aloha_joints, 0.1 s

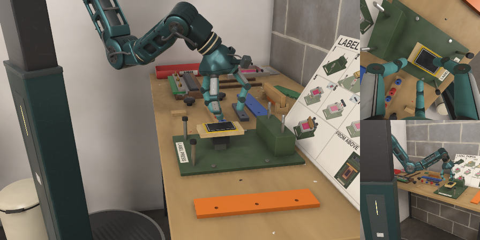R joints 83 26 94 32 -85 132, 198 -497 111, 3 -16 -99, -86 49 -11, 65, tips 0 -40 152, 36 21 153, -36 21 152. Torso joints 735. Base. Camera -360 -1042 412, 56 73 -39, 78 -62 -4
[1.453, 0.461, 1.640, 0.554, -1.477, 2.298, 0.44, 0.000, -0.040, 0.152, 0.036, 0.021, 0.153, -0.036, 0.021, 0.152, 0.735, 0.000, 0.000, 0.000]

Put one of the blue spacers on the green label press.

[1.375, 0.297, 1.846, 0.555, -1.374, 2.305, 0.45, 0.000, -0.040, 0.152, 0.036, 0.020, 0.153, -0.036, 0.021, 0.152, 0.735, 0.000, 0.000, 0.000]
